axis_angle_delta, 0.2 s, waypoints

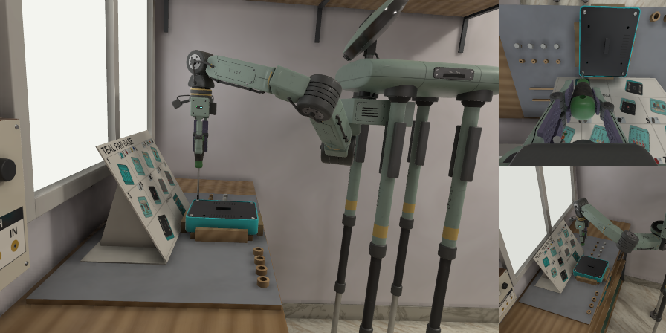R 700 131 1004, 0 0 -100, -1 100 0, 31. Base. Camera 600 1152 1144, -5 -98 -19, -100 5 6

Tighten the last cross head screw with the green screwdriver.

position: 0.0 -0.1 0.1; rotation: 0.00 0.00 1.00 29.5; gripper: 2.3
base: 0.0 0.0 0.0
